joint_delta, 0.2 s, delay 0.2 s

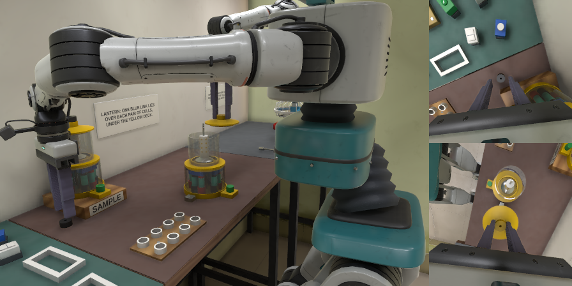R joints 126 33 -112 115 -63 77 155, 377 -118 208, 0 0 -100, 99 13 0, 30. L joints 91 43 -105 70 -84 77 -79, 560 327 45, 0 0 -100, 96 -26 0, 47. Torso joints 306. Base. Camera -83 740 367, 48 -84 -25, -87 -49 -2

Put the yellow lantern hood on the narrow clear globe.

R519374575390575550487495 B500500500
